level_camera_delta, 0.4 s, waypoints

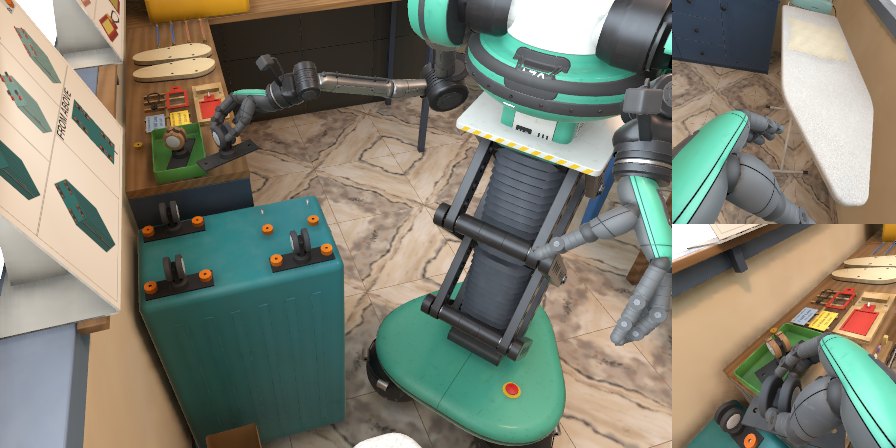R -262 655 1013, -62 63 -47, -61 -1 79, 33, tips 14 22 124, 23 71 126, 6 69 125, -10 42 56, -22 42 51. L 260 458 381, -67 70 -23, -51 -21 84, 96, tips 15 12 123, 21 -106 124, 4 -106 125, -13 -107 122, -28 -104 102. Base. Camera 1568, -1 68 73, 100 2 0

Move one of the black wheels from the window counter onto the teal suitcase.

R542510461500540501486t505527493i498482495m499487495r500500500l501500500 L500500500500500500500 B500500500
